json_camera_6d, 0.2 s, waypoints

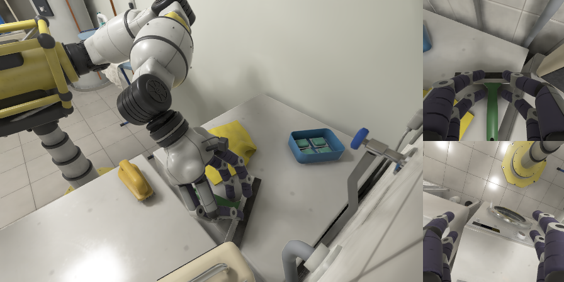R -702 141 515, 4 72 69, 48 -62 62, 202, tips 30 -117 235, 29 116 235, -29 116 235, -29 -116 235. L 56 162 558, 58 73 36, -41 64 -65, 43, tips 29 34 234, 29 -35 234, -29 -35 234, -29 34 234. Camera 1396, -4 -72 -69
{"right": {"position": [-0.702, 0.141, 0.515], "rotation": [-0.877, -0.308, 0.370, 0.480, -0.620, 0.621], "gripper": 0.202, "thumb": [0.030, -0.117, 0.235], "index": [0.029, 0.116, 0.235], "middle": [-0.029, 0.116, 0.235], "ring": [-0.029, -0.116, 0.235]}, "left": {"position": [0.056, 0.162, 0.558], "rotation": [0.702, -0.229, -0.675, -0.413, 0.641, -0.647], "gripper": 0.043, "thumb": [0.029, 0.034, 0.234], "index": [0.029, -0.035, 0.234], "middle": [-0.029, -0.035, 0.234], "ring": [-0.029, 0.034, 0.234]}}

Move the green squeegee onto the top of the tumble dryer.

{"right": {"position": [-0.702, 0.141, 0.515], "rotation": [-0.877, -0.308, 0.370, 0.480, -0.620, 0.621], "gripper": 0.202, "thumb": [0.030, -0.117, 0.235], "index": [0.029, 0.116, 0.235], "middle": [-0.029, 0.116, 0.235], "ring": [-0.029, -0.116, 0.235]}, "left": {"position": [0.056, 0.166, 0.562], "rotation": [0.704, -0.226, -0.674, -0.413, 0.641, -0.647], "gripper": 0.025, "thumb": [0.029, 0.026, 0.232], "index": [0.029, -0.023, 0.231], "middle": [-0.029, -0.021, 0.230], "ring": [-0.029, 0.020, 0.230]}}
